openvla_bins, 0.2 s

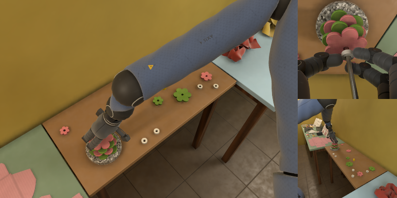R -182 132 869, -39 42 82, -61 54 -58, 9, tips 0 -19 159, 15 18 161, -15 6 159. Base. Camera 893, 0 -58 -82

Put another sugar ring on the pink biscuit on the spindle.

129 133 134 128 128 128 0 128 126 129 128 128 128 128 129 128 128 128 128
